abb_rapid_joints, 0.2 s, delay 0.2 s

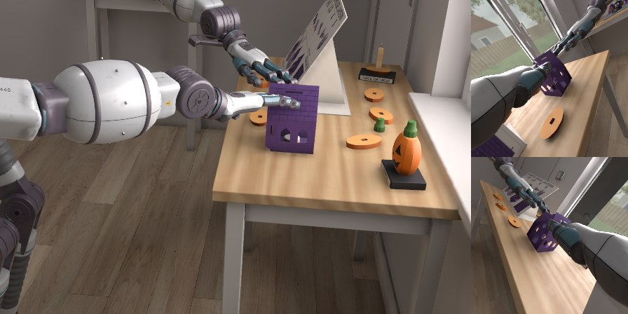R joints 40 43 -50 99 53 -27 -7, 681 -97 55, 27 27 -92, 66 65 38, 35, tips 72 128 92, 37 177 119, 6 189 126. L joints 57 53 -75 98 57 -13 3, 683 146 56, 26 -27 -93, -66 65 -38, 35, tips 72 -128 91, 37 -178 119, 6 -189 125. Torso joints 539. Base. Camera 731 -1394 635, -6 90 -43, 100 9 5
T_ROB_R: MoveAbsJ [39.8,42.9,-49.6,99.3,53.2,-26.6,-6.8], vmax, fine, tool0;
T_ROB_R: g_MoveTo 35.1;
T_ROB_R: Set_thumb [72.2,127.7,91.5];
T_ROB_R: Set_index [36.7,177.2,119.3];
T_ROB_R: Set_middle [6.2,189.2,125.5];
T_ROB_L: MoveAbsJ [57.3,53.0,-74.5,97.9,57.2,-12.9,3.2], vmax, fine, tool0;
T_ROB_L: g_MoveTo 35.1;
T_ROB_L: Set_thumb [72.0,-127.9,91.3];
T_ROB_L: Set_index [36.6,-177.6,119.1];
T_ROB_L: Set_middle [5.9,-189.3,125.2];
Set_torso [539.1];
Set_base [0.0,0.0,0.0];

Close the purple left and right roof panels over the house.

T_ROB_R: MoveAbsJ [39.7,41.6,-49.8,98.8,51.7,-27.1,-6.7], vmax, fine, tool0;
T_ROB_R: g_MoveTo 35.5;
T_ROB_R: Set_thumb [72.9,127.9,91.6];
T_ROB_R: Set_index [38.7,177.4,119.1];
T_ROB_L: MoveAbsJ [55.6,51.4,-72.8,97.2,54.5,-13.7,4.3], vmax, fine, tool0;
T_ROB_L: g_MoveTo 35.0;
T_ROB_L: Set_thumb [72.0,-127.9,91.4];
T_ROB_L: Set_index [37.9,-177.3,119.5];
Set_base [0.1,0.0,0.0];
